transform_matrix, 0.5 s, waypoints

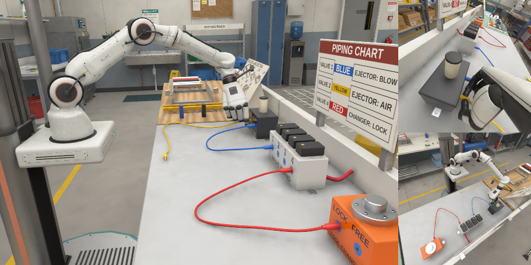R 775 159 41, 28 14 -95, -9 -98 -17, 0, tips 23 53 153, 26 81 157, 10 64 89, -14 61 79, -31 59 72. Base. Camera 457 -1100 460, 8 94 -34, 100 -9 -3
matrix: 0.956 -0.085 0.279 0.775 -0.129 -0.982 0.140 0.159 0.262 -0.170 -0.950 0.041; gripper: 0.000; thumb: 0.023 0.053 0.153; index: 0.026 0.081 0.157; middle: 0.010 0.064 0.089; ring: -0.014 0.061 0.079; little: -0.031 0.059 0.072
base: 0.000 0.000 0.000

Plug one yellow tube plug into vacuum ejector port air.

matrix: 0.957 -0.071 0.281 0.786 -0.115 -0.983 0.143 0.162 0.266 -0.169 -0.949 0.045; thumb: 0.028 0.076 0.141; index: 0.031 0.056 0.140; middle: 0.010 0.064 0.088; ring: -0.015 0.061 0.080; little: -0.030 0.059 0.073
